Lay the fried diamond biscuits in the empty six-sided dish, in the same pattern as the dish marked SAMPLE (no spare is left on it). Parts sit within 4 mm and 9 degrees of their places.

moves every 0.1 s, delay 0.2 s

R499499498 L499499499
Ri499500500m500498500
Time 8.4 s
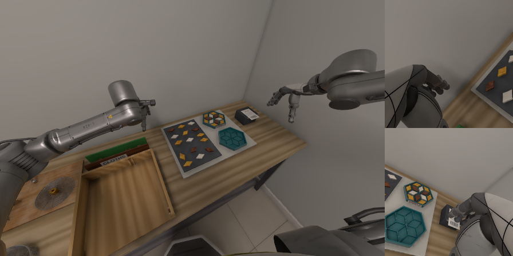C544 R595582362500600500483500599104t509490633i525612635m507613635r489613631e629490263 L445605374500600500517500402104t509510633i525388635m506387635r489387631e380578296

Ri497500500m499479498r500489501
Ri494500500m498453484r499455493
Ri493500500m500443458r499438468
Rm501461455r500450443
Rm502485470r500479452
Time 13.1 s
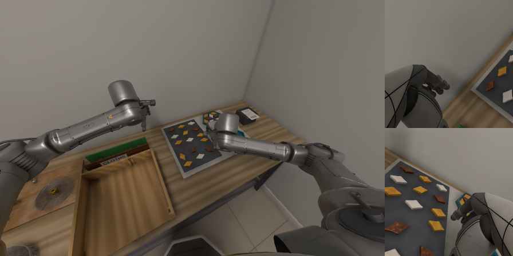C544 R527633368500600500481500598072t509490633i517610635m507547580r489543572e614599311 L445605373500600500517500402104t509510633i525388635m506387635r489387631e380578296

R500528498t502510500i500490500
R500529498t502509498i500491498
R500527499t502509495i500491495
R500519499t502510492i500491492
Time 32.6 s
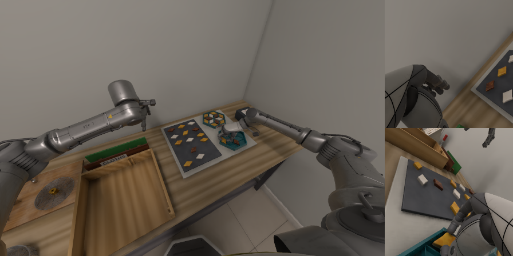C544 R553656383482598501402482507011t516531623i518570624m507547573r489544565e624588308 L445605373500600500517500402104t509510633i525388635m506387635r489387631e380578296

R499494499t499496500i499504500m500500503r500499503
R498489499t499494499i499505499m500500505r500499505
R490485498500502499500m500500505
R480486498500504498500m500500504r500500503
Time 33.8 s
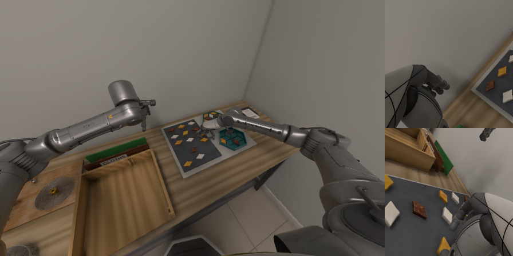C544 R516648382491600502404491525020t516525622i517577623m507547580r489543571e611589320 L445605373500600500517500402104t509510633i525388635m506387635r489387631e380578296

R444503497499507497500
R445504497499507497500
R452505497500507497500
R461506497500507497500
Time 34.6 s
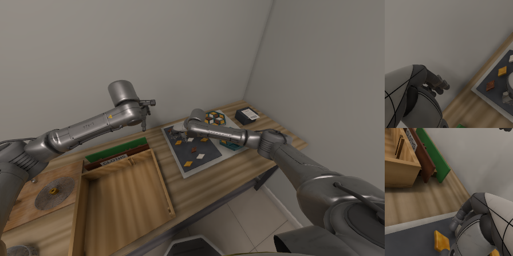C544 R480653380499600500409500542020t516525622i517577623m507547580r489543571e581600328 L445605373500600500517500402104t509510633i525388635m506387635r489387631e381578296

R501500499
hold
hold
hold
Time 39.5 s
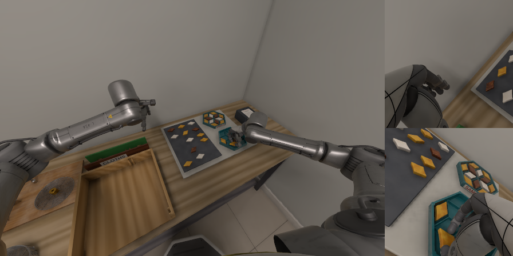C544 R565652375507598483459518589012t516531622i518570624m507548573r489544565e634586297 L445605373500600500517500402104t509510633i525388635m506387635r489387631e380578296

R500509498t500501500i500499500
R500505499t500499500i500501500
R499502499
Rt500498500i500502500
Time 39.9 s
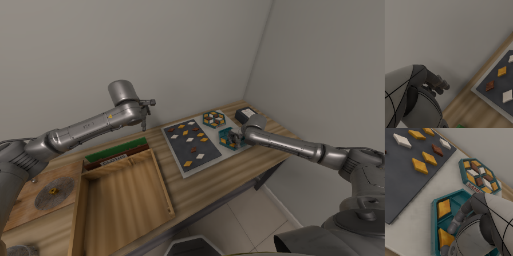C544 R565656374507598483459519589012t516531623i518570624m507548573r489544565e633589297 L445605373500600500517500402104t509510633i525388635m506387635r489387631e380578296

R499494499t499496500i499504500m500499503r500499503
R498488499501499500500t499495500i499505500m500499505r500499504
R492486496501497500500m500500506r500499504
R484487491502494501500r500500503e499494505
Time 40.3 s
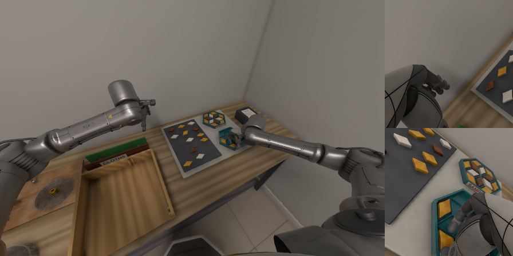C544 R565654375507598484459518589017t516527622i517575624m507547576r489543568e633588297 L445605373500600500517500402104t509510633i525388635m506387635r489387631e380578296

R473489486502492501500m500500502
R463490482502491501500
R457493479502490502500m500500501r500500501
R455495478503490502500
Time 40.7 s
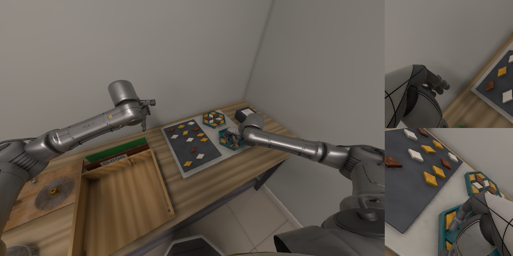C544 R554650370508599487449515585020t515525622i517576624m507547580r489543571e632588299 L445605373500600500517500402104t509510633i525388635m506387635r489387631e380578296

R454497477503490502500
R454498477502490502500
R454499478502490502500
R454500478502490502500
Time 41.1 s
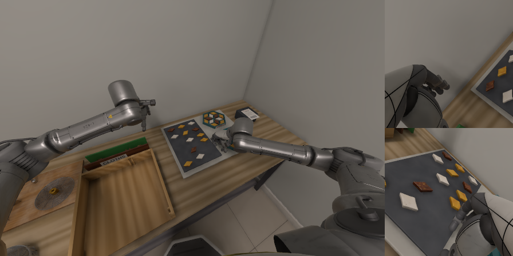C544 R535648361507599492437510577020t515525622i517576624m507547580r489543571e626595302 L445605373500600500517500402104t509510633i525388635m506387635r489387631e380578296

R454501478502490503500
R454502477502490503500
R455503478502490503500
R456504479502490502500
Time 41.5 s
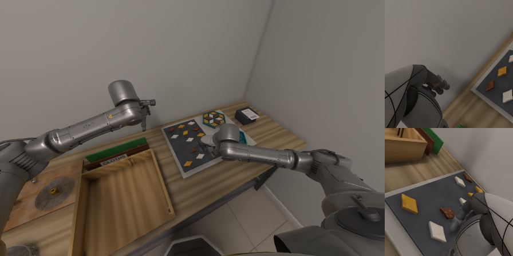C544 R516649352504600496426506567020t515525622i517576624m507547580r489543571e615603306 L445605373500600500517500402104t509510633i525388635m506387635r489387631e380578296

R462505481502491502500
R469506484501491503500
R479507489501493503500
R488507493501495502500
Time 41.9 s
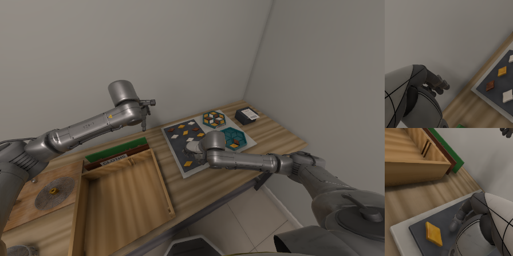C544 R499652344502600499417502556020t515525622i517576624m507547580r489543571e605610309 L445605373500600500517500402104t509510633i525388635m506387635r489387631e381578296

R495504496
hold
hold
hold
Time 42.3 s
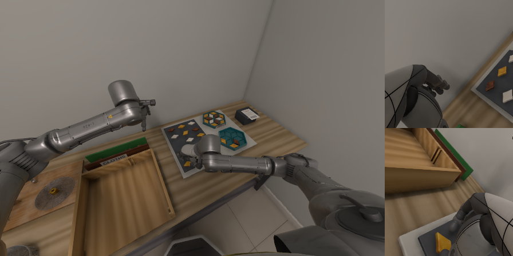C544 R496654343500600500415500552020t515525622i517576624m507547580r489543571e603612309 L445605373500600500517500402104t509510633i525388635m506387635r489387631e380578296

R501499499500499500500
R501500499
R501505499
R501510499t500502500i500497500e500501499
R500509499t501505500i501494500
R500505499t501505500i501494500
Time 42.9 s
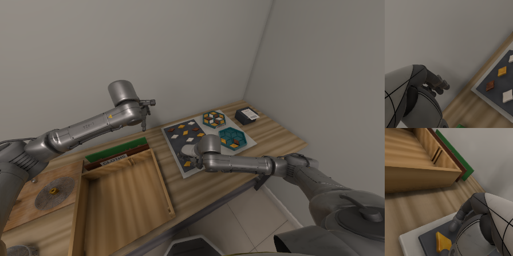C544 R496655343500600500414500551020t515525622i517576624m507547580r489543571e603612309 L445605373500600500517500402104t509510633i525388635m506387635r489387631e380578296

Rt501505500i501494500
Rt501505500i501494500
Rt500502499i500498498
R500499499t500504498i500496497m500500497r500500497
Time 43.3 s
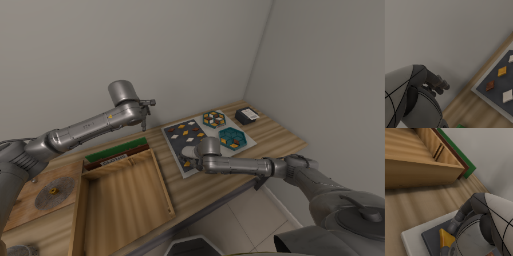C544 R496657343500600500414500551012t516530623i518570625m507547580r489543571e603612308 L445605373500600500517500402104t509510633i525388635m506387635r489387631e380578296

R500495499
R501489500500501500500t501505499i501496499m500500496r500500497
R506486503501506501500m500500497r500500497
R512486506501511501500m500500497
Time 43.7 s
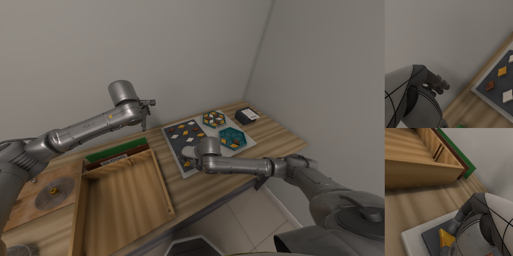C544 R496656343500600500414500552012t516530622i518569623m507547577r489543569e603612309 L445605373500600500517500402104t509510633i525388635m506387635r489387631e380578296

R521488512501515501500m500500497r500501498
R528490517501517501500
R533492521502518501500
R536494523502518501500
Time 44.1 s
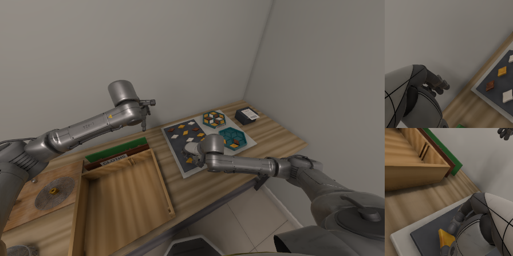C544 R502651347498600501425498566012t516531622i518570624m507547573r489544566e608612305 L445605373500600500517500402104t509510633i525388635m506387635r489387631e380578296

R536495523502518501500
R536496523502519501500
R536497522502519501500
R536498522502518500500e511497491
